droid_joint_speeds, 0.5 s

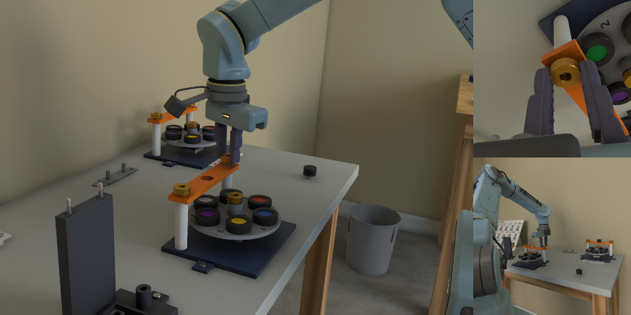R joints -51 44 -50 96 18 70 78, 565 170 114, 0 -1 -100, -95 32 0, 21. Torso joints 506. Base. Camera 224 867 367, 39 -86 -32, -90 -43 5

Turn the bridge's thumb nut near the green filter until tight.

[-0.12, 0.12, -0.28, 0.03, 0.17, 0.17, 0.80, 0.78, 0.000, 0.000, 0.000, 0.000]
